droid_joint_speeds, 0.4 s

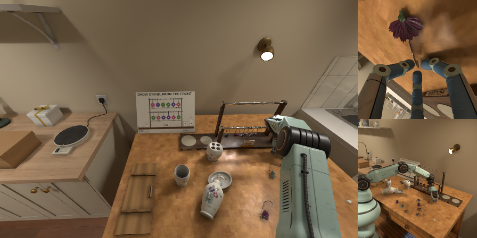R joints 29 63 53 -37 65 -14, 514 -453 28, -28 -50 -82, 95 -4 -30, 14, tips 0 -14 147, 13 8 146, -13 7 147. Torso joints 318. Base. Camera 55 207 684, 79 -3 -61, -4 -100 0

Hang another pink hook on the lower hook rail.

[0.01, 0.02, -0.02, 0.00, -0.01, -0.01, 1.00, 0.000, 0.015, 0.000, -0.012, -0.005, 0.000, 0.014, -0.008, 0.001, 0.000, 0.000, 0.000, 0.000]
